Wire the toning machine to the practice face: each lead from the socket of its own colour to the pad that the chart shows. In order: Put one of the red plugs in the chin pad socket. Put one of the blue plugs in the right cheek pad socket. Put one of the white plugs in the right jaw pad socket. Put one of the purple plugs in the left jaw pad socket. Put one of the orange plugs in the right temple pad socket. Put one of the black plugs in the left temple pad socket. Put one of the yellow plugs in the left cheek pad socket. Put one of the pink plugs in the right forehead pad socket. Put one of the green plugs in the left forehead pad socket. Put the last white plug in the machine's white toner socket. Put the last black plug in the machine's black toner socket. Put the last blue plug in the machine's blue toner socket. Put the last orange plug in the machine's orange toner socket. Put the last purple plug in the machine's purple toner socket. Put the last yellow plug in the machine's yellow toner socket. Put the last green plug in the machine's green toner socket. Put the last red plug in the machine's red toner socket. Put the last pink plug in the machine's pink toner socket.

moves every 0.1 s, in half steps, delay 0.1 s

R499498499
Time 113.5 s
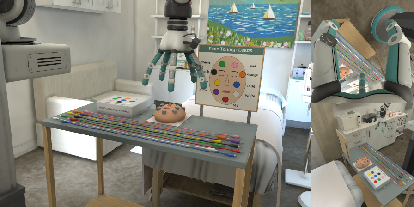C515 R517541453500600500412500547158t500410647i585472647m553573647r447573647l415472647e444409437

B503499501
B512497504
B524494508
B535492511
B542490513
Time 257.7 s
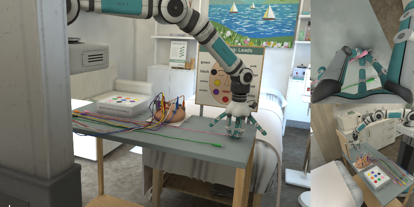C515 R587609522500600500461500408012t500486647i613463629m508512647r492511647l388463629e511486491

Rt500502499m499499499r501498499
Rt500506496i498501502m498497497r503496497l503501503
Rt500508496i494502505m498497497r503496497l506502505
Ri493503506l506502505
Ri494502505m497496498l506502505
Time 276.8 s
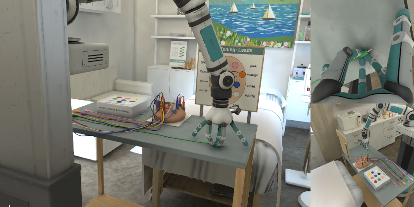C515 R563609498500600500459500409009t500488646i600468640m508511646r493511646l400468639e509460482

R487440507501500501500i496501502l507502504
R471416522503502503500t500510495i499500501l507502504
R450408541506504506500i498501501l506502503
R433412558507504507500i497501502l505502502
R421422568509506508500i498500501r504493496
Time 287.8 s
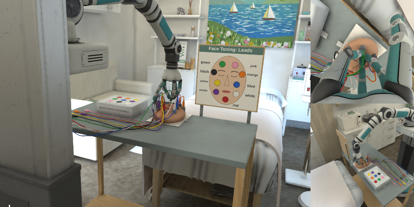C515 R521588600500600500577500437006t500491645i594469643m507510646r494509645l406470643e476467529

R500510497t500522484i495502502m487480484r513483485l505502502
R499518496l503501501
R499520496t500524482m486478482r514481483l502501501
R497524494t500527479m485476479r516479481
R497528494
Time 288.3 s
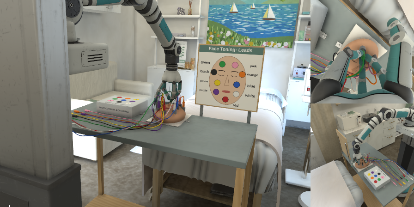C515 R521591600500600500577500437005t500491645i589471645m507510646r494508645l411471645e476469530

R498528493
R497534492t500527478m484478481r515479482
hold
hold
R498524493
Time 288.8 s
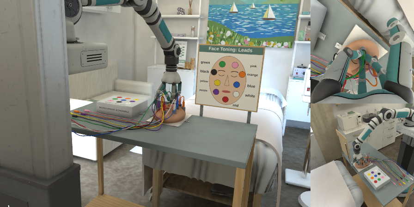C515 R521591600501600501578500437005t500491645i589471645m507510646r494508645l411471645e476470530

R499514496
R500506497
R500500497t500527479r515480482
R500498497t500519486i506498497m489483487r511486488l494498497
Rt500504496i513496493m497495496r502497497l487495492
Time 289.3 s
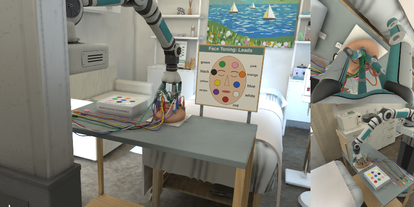C515 R521591601500600500578500437006t500491645i590471644m507510646r494508645l410471645e476470530

Rt500492501i517494489m504504500r496506501l479493486
Rt500491502i513496491m504505501r495507502l483494488
Rt500491502i510497492m505505501r495508502l488496491
Rt500496501i507498495m502503501r498504501
Rm501501500r500501500
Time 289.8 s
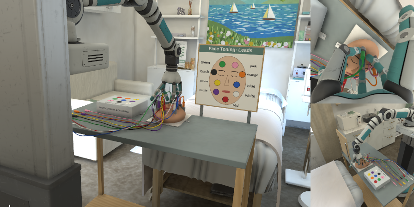C515 R521591600500600500577500437023t500480647i611464631m511516646r488516646l388463630e476469530

Rt500501500i503499497
hold
hold
R500478497
R499456499500498500500
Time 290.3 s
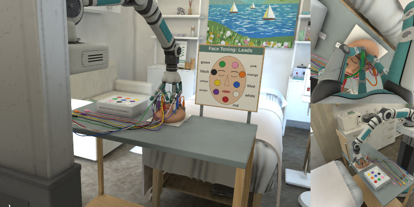C515 R521588600500600500578500437022t500481647i612464629m511516646r489516646l388464630e476468530

R490430496500494500500
R473422491500488500500
R440442481500472500500
R408474472500456500500
R385494470500448500500
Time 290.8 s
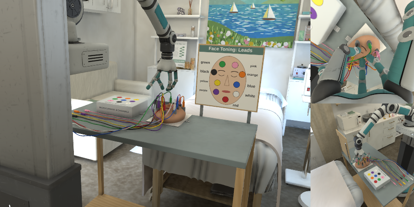C515 R509575597500600501589500454022t500481647i613464629m511516646r489516646l388464630e468450526

R376498467499444501500
R375498466499440501500
R376498464500440500500
R376498464500442500500
R376498464499442501500
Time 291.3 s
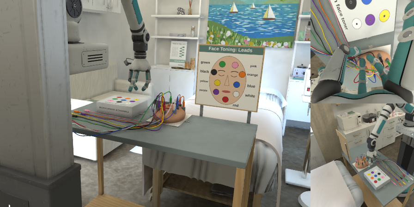C515 R475575588501600501600499508022t500481647i613464629m511516646r489516646l388464630e452435524

R376502464499442501500
R376506464499444501500
R378512466499450501500
R379518467500454503500
R379524467501456501500
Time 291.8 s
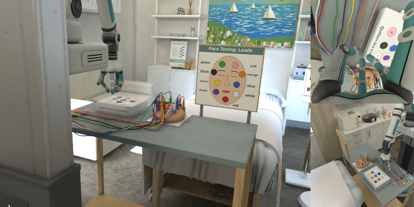C515 R437578579500600500581500559022t500481647i613464629m511516646r489516646l388464630e435430523

R381530466500460500500
R382536464499464501500
R383542465500468503500
R386546468501470501500
R388548467501472501500
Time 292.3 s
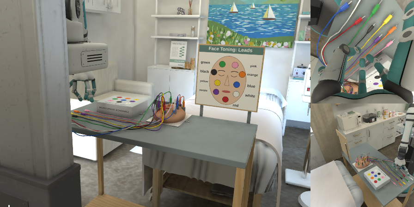C515 R408589571501600500560499580022t500481647i613464629m511516646r489516646l388464630e416434526

R389546468500474503500
R395544471499476501500
R422534477500482500500
R452520484501488501500
R479508491500494503500
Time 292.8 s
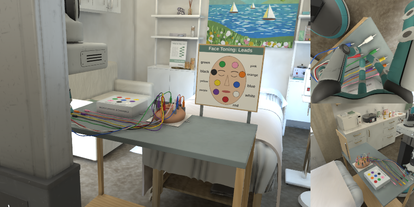C515 R384599565501600500543499590022t500481647i613464629m511516646r489516646l388464630e400443527

hold
R501498499
hold
hold
R500498497
R494504500
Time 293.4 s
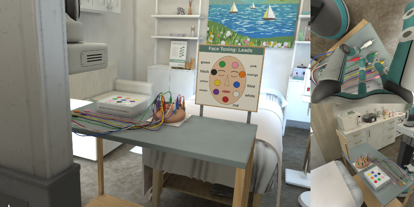C515 R383600565500600500543500590022t500481647i613464629m511516646r489516646l388464630e399443527

R485516505
R479528507
R482536505
R490534502
R499524499501498501500
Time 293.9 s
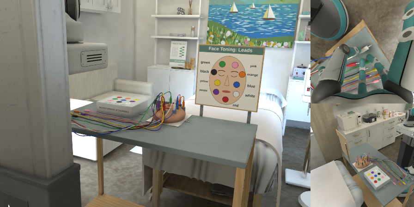C515 R379607566500600500543500590022t500481647i613464629m511516646r489516646l388464630e396451530

R501512499
hold
R500502497t500501500m499499500r500499500
Rt500504500m497497500r502496500
Rt500504500
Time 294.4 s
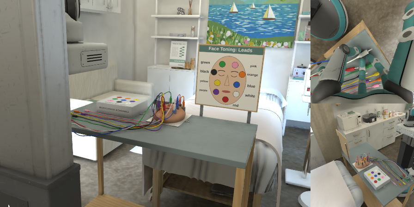C515 R379609566500600500542500591021t500482646i613464629m511515646r489515646l388464630e396452531

Rt500504500m498496500r503497500
Rt500504500m498496500r503497500
Rt500504500m498496500r503497500
Rt500499500m499498500r501498500
Rt500503498i500500501m499498498r501498498l500500499
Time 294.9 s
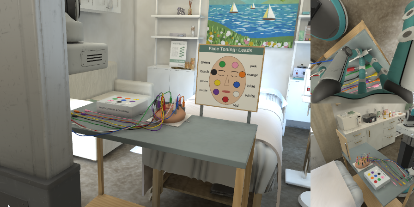C515 R379609566500600500542500591011t500487647i613464629m508511647r492511647l388464630e395452531

Rt500506496i498501503m497496497r503496497l502501502
Ri494502505l506502505
Rl506502505
R503500497i491503507l507502505
Ri494502504l506502505
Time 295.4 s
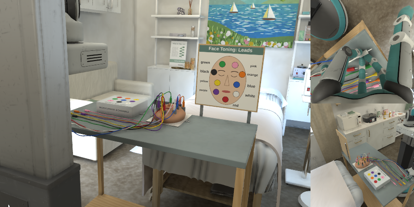C515 R379609566500600500542500591010t500487646i603467638m508510646r492510646l396466637e395452531

Rl506502504
Ri501500499l506502504
R501498499t500507496i503499498m497496497r503496497l503501502
R501482499t500508495m496494496r504495496l503501502
R503460500500498500500r504494496
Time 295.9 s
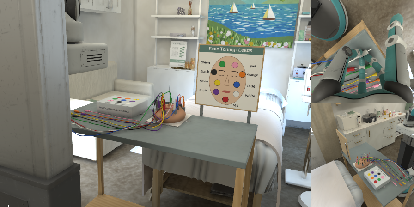C515 R379608566500600500542500591009t500488645i597469642m507510646r493510646l403468642e396451530

R514440508500488497500t500508496
R532432522498476493500
R556442543497456489500
R576456562497438486500
R586462572498428482500
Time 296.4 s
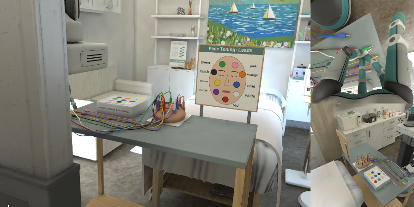C515 R393592578508600500505500600009t500488646i598468641m507510646r493510645l404469642e403442528

R591462573501426482500
R589462572504426482500
R586466569507428481500
R575484558507440484500
R559504546507456490500
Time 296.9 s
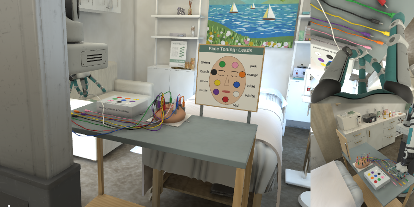C515 R414585595519597511448500586009t500488646i598468641m507510646r493510645l404469642e414441530

R537524530506474494500
R520532514503490497500
R507522504
R503506497
hold
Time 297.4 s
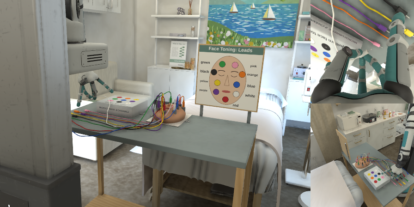C515 R419591600520597516439500579009t500488646i598468641m507510646r493510645l404469642e416445533

hold
hold
hold
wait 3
R506508497t500507496i501499499m497495497r502495497
R510520498t500505497m498496498r501496498
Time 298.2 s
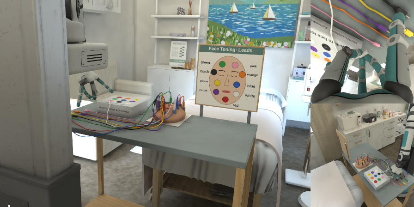C515 R419592600520597516439500579009t500488646i598468641m507510646r493510645l404469642e416446534

R510522498t500505498
R506518500t500504498i503499498m499497498r501497499
R504514501i504499497l499500499
R504516501i505499497m499497499
R506518503i504499497m499498499r500498499
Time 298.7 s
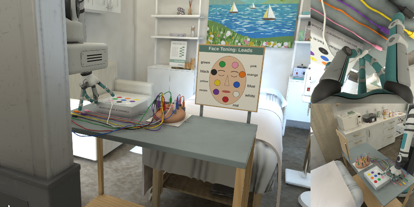C515 R421597600520597516439500579010t500487646i598468641m508510646r493510646l404469642e417450536

R506514503i505498497l501500500
R503508500t500504498m498497498r499499500l501500500
Rt500502499i504499497r498500501
Rt500502499m498496498r499499500l498499499
Rt500501499i501500499m499497498r499500500l497499498
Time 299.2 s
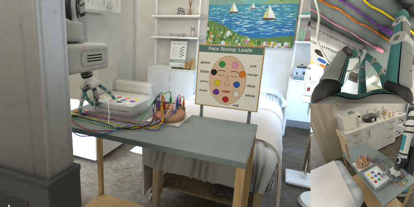C515 R421599601520597516439500579010t500488646i603467638m508511646r493510646l404469641e417452537

R501494496t500503499m498496498r500499500l496499498
R496480493t500505498i498500501m497494497r501498499l501500500
R488462489i495502503r501497499l504502502
R487432485t500505497i494502504m496494496r502497498l506502503
R494410486500502500500i493502504l505502503
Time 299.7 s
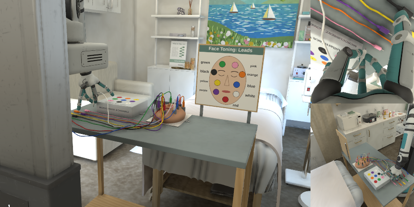C515 R419591599520597516439500579009t500488646i599468640m508511646r493509645l406469642e416445533

R517422491497516503500t500506497i494502504l504501502
R544450495494534506500t500507496i495502503m496493496r502497498l503501502
R576476499495558511500i496501502m495492496r503496498l502501501
R600492497495576514500t500508496i498500501m495492495
R616498492496586516500i499500500
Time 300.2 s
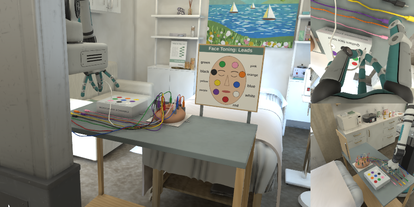C515 R437580597516599503483500599008t500489646i592470644m508511646r493509645l410471645e426438530

R619498492499590516500i499501500l501500500
R617498491503590517500
R612498491505586515500i498501501
R593500493504570513500
R569504494506550508500
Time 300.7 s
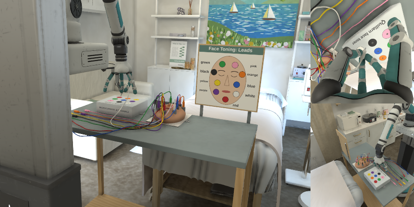C515 R463580596502600498552500586008t500489646i589471645m508511646r493509646l411471645e446441530

R538516495504528504500r504497498
R514526497501512501500
R503520497
hold
hold
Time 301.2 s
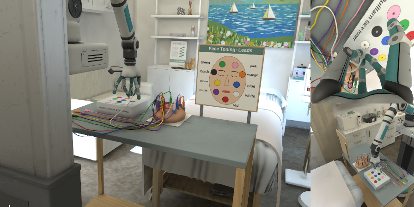C515 R468584596500600500563500578008t500489646i589471645m508511646r494509646l411471645e450444531

hold
R500508497
R501518496t501506497m496493496r503498498
R501520496t501505497m496494496r502499498
R501516496t501505497
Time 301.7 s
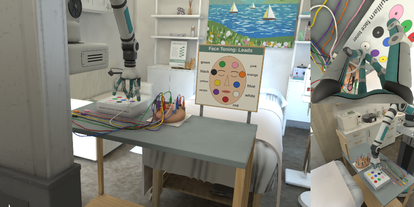C515 R468588595500600500563500578008t500489646i589471645m508511646r493509646l411471645e450446532

R501512496t501504497r502500499
R500508497t501504498i501499500r501500500l499500500
R496502501t501504498i501499499
R493498504t501504498i501499499l498499500
R490498504i502500499
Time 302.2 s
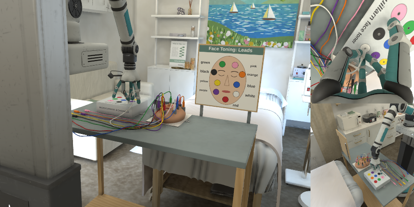C515 R467589596500600500563500578009t500489646i590471645m508511646r493510646l409470645e450448533

R490500504t501503498l499499499
Rt501503498i502500499l499500499
hold
Rt501503499i501499499
hold
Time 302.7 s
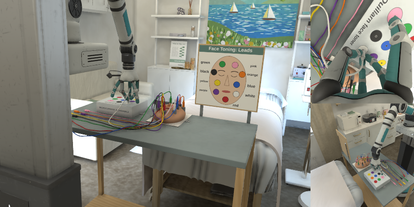C515 R466590597500600500563500578009t500488645i592470644m507511646r493510646l408470644e449448534

hold
hold
R501504499
R501508499t501507496i502500499m496491495r503496497l498499499
R501510499t501512493i501500500m494488493r507493495l499499499
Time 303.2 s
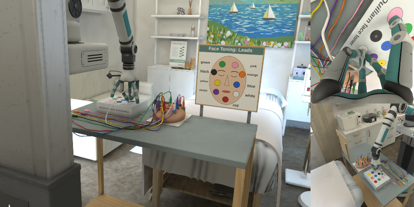C515 R466590597500600500563500578008t500489646i593470643m507511646r493510646l408470643e449449534

R501510499t501512492i499500501m493488492r507490493l501500500
Rt501512493i497501502r506491494l503501501
Rt501512493i496501502m493488492l503501502
Rt501511493
hold
R501498499
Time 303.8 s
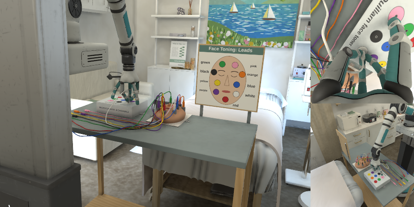C515 R466591597500600500563500578006t500489645i590471645m507510645r494509645l410471645e449450534

hold
Rt501512493m494488492
hold
Rt501512493r506492494
Rt501512493
Rt501512493
Rt501512493
Rt501511494m494488493
Rt501505497m497494497r503496498
Rt500500499m499500500r500501500
Rt500499500m500501500
Rm501501500r500501500
Rt500499500r499501500
hold
R500494497m500501499
R497490497
